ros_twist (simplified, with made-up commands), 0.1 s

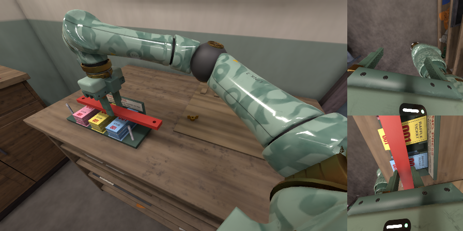R 587 -99 117, 0 -2 -100, 49 -87 2, 32. L 320 403 58, 0 0 -100, 0 -100 0, 110. Base. Head -37 41. Camera 199 -51 386, 60 -45 -66, -60 -80 0

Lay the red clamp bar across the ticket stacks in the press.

right_twist: {linear: {x: 0.085, y: 0.090, z: -0.003}, angular: {x: 0.00, y: 0.00, z: 0.00}}
right_gripper: {position: 0.000}
left_twist: {linear: {x: 0.000, y: 0.000, z: 0.000}, angular: {x: 0.00, y: 0.00, z: 0.00}}
left_gripper: {position: 0.110}
cmd_vel: {linear: {x: 0.000, y: 0.000}, angular: {z: 0.00}}
head: {pan: 0.00, tilt: 0.00}
